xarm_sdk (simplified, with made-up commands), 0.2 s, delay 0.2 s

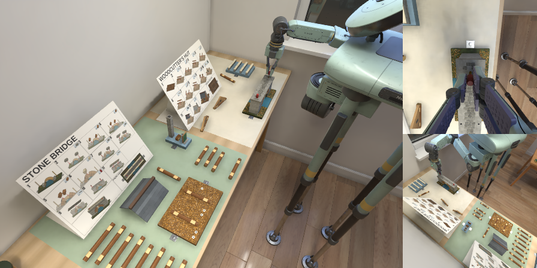R 560 -157 143, 0 0 -100, -96 -29 0, 10. Base. Camera 8 957 887, 48 -50 -72, -72 -69 0
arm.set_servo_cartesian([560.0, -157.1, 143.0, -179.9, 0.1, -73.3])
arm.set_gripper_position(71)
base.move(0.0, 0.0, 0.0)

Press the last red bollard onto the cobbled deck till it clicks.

arm.set_servo_cartesian([560.7, -157.9, 126.9, -179.9, 0.1, -73.3])
arm.set_gripper_position(1)
base.move(0.0, 0.1, 0.0)
